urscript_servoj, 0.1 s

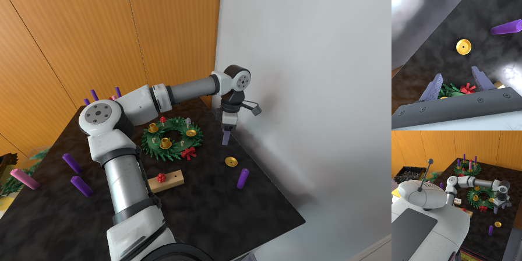R joints -21 112 76 105 66 97 29, 606 -268 123, 1 0 -100, -88 47 0, 70. Torso joints 666. Base. Head -18 38. Camera 252 -27 470, 75 -25 -62, -31 -95 0
servoj([-0.3609, 1.9476, 1.3265, 1.8298, 1.1472, 1.6985, 0.5140])
rq_move(93)
set_torso([0.666])
set_base([0.000, 0.000, 0.0000])
set_head([-0.3181, 0.6654])

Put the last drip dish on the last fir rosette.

servoj([-0.3275, 1.9313, 1.3563, 1.9368, 1.1559, 1.6325, 0.3954])
